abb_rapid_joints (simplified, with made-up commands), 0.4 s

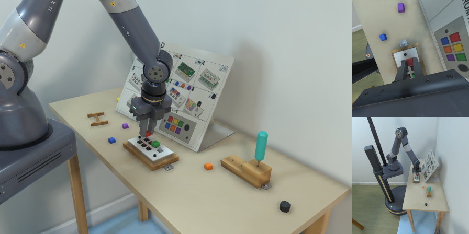R joints 49 41 109 24 39 -133, 328 -215 858, 11 25 -96, 90 -44 -1, 18. Torso joints 533. Camera -389 -670 1308, 81 40 -43, 45 -89 1
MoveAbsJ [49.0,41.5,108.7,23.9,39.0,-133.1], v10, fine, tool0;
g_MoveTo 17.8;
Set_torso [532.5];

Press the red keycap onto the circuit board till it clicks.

MoveAbsJ [48.9,42.0,108.6,24.2,38.5,-133.3], v10, fine, tool0;
g_MoveTo 8.8;
